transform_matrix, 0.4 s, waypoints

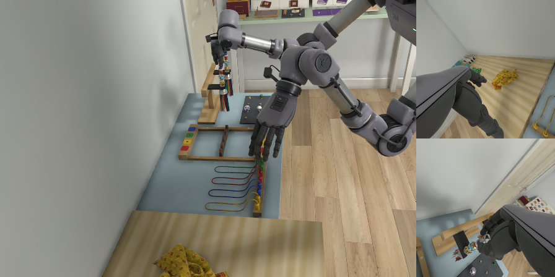R 622 -397 274, 0 1 -100, 26 -97 -1, 17, tips 15 30 124, 22 62 126, 5 63 125, -12 42 57, -28 40 51. L 560 266 330, 9 0 -100, -67 -74 -6, 96, tips 15 12 123, 26 -105 124, 5 -106 125, -16 -106 122, -40 -102 103. Base. Camera 711 1066 934, 0 -82 -58, -99 8 -11
right matrix: 0.966 0.260 0.001 0.622 0.260 -0.966 0.007 -0.397 0.003 -0.006 -1.000 0.274; gripper: 0.017; thumb: 0.015 0.030 0.124; index: 0.022 0.062 0.126; middle: 0.005 0.063 0.125; ring: -0.012 0.042 0.057; little: -0.028 0.040 0.051
left matrix: 0.732 -0.675 0.092 0.560 -0.678 -0.735 0.002 0.266 0.066 -0.064 -0.996 0.330; gripper: 0.096; thumb: 0.015 0.012 0.123; index: 0.026 -0.105 0.124; middle: 0.005 -0.106 0.125; ring: -0.016 -0.106 0.122; little: -0.040 -0.102 0.103
base: 0.000 0.000 0.000

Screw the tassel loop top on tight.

right matrix: 0.477 0.879 -0.002 0.621 0.879 -0.477 0.004 -0.395 0.003 -0.004 -1.000 0.274; gripper: 0.018; index: 0.022 0.063 0.126; ring: -0.011 0.040 0.066; little: -0.027 0.038 0.059
left matrix: 0.732 -0.675 0.093 0.560 -0.678 -0.735 0.003 0.266 0.067 -0.065 -0.996 0.330
